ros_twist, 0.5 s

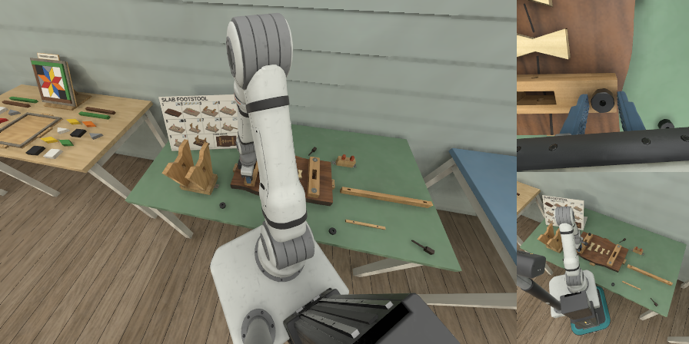R 421 -60 89, 0 -1 -100, -82 58 -1, 37. Base. Camera -12 117 777, 52 -27 -81, -46 -89 0

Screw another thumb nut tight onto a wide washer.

twist: {linear: {x: 0.000, y: 0.000, z: -0.001}, angular: {x: -0.02, y: 0.00, z: 2.18}}
gripper: {position: 0.037}
cmd_vel: {linear: {x: 0.000, y: 0.000}, angular: {z: 0.000}}
